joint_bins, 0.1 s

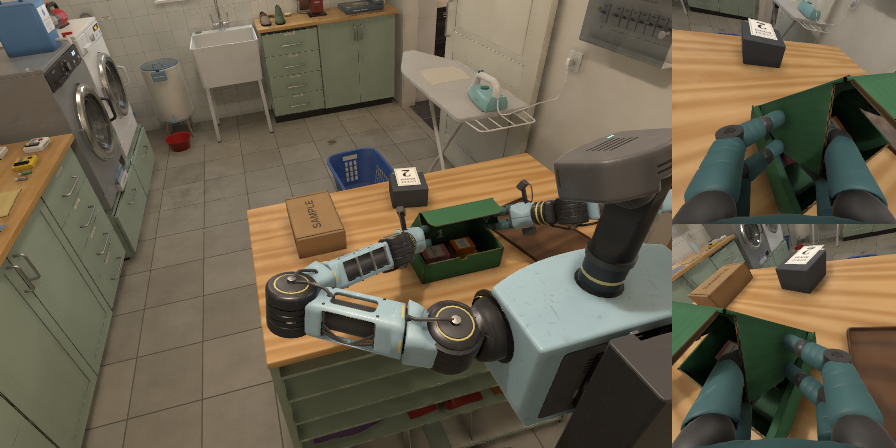R joints 102 67 -114 132 -149 32 -7, 513 -113 1008, 71 50 -50, 41 -87 -28, 0, tips 18 -9 131, 19 6 130, -19 6 130, -19 -8 131. L joints 101 65 -114 130 -148 30 -8, 515 105 1005, 69 -52 -50, -44 -85 28, 0, tips 18 9 131, 19 -6 130, -19 -7 130, -19 8 131. Torso joints 686. Base. Camera -305 473 1756, 78 -14 -62, -24 -97 -8

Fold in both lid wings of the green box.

128 128 128 128 128 128 128 1 128 122 131 128 134 130 128 134 131 128 119 132 128 128 128 128 128 128 128 0 128 128 128 128 128 128 128 127 129 128 127 127 128 128 128 128
